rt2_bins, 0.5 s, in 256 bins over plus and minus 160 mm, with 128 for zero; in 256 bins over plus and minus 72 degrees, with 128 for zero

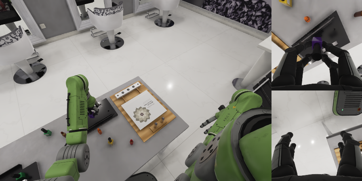R 269 -527 150, 0 0 -100, -1 100 0, 126, tips 18 -74 147, 18 74 147, -18 74 147, -18 -74 147. L 551 133 135, -1 0 -100, 29 96 0, 21, tips 18 19 146, 18 -19 146, -18 -6 145, -18 6 145. Base. Head -15 52. Camera 106 -21 839, 59 -16 -79, -27 -96 0

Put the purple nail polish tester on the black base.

0 128 128 128 128 128 128 0 128 128 128 128 128 128 128 128 128 128 128 128 173 133 124 128 128 66 242 128 128 128 128 128 128 128 128 128 128 128 128 128 128 128 128 128
